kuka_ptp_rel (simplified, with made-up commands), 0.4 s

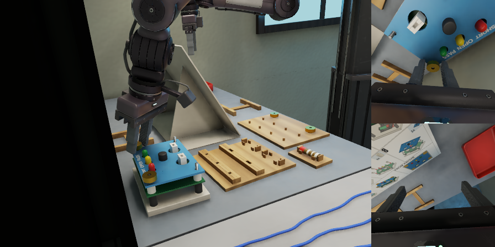R joints 0 -7 -9 106 -22 -108 30, 429 -111 212, 0 0 -100, 0 -100 0, 110. L joints 43 59 -77 68 -37 -3 -113, 516 415 80, 31 -13 -94, 39 92 0, 31. Torso joints 930. Base. Camera 334 938 322, 13 -93 -36, -99 -10 -9

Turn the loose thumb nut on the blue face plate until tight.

R: PTP_REL {A1 0.12, A2 0.00, A3 -0.02, A4 -0.16, A5 0.01, A6 0.01, A7 0.02}
L: PTP_REL {A1 -5.93, A2 -4.73, A3 10.22, A4 4.39, A5 -4.74, A6 -26.16, A7 47.32}
